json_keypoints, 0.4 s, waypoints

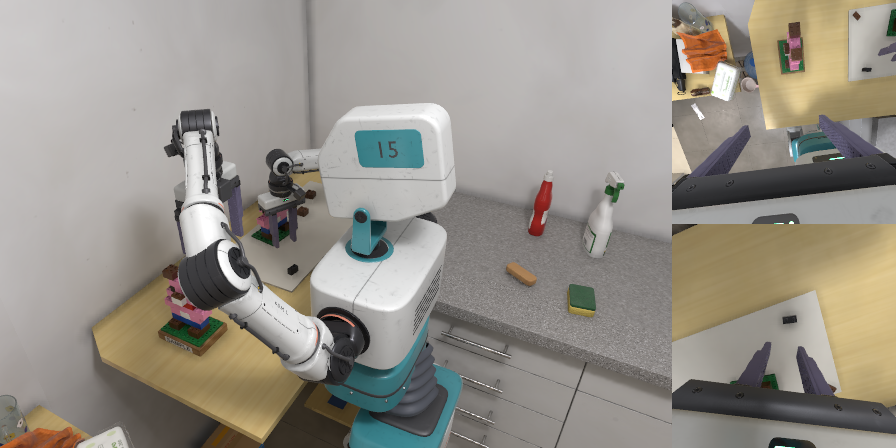R 452 -250 97, 1 -1 -100, 47 88 -1, 48. L 331 173 379, 0 0 -100, 0 -100 0, 128. Base. Camera -286 838 1004, 39 -74 -55, -89 -46 0
{"right": {"points": [451.4, -248.8, 216.8, 436.1, -279.8, 97.0, 468.2, -220.1, 96.6]}, "left": {"points": [330.8, 172.9, 499.5, 330.9, 98.7, 379.6, 330.7, 246.7, 379.3]}, "base": [0.0, 0.0, 0.000]}

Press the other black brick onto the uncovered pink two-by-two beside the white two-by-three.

{"right": {"points": [415.9, -221.9, 176.4, 408.8, -255.6, 56.5, 422.5, -189.2, 56.3]}, "left": {"points": [330.8, 173.0, 499.3, 330.9, 98.8, 379.4, 330.7, 246.8, 379.2]}, "base": [-0.1, 0.0, 0.000]}
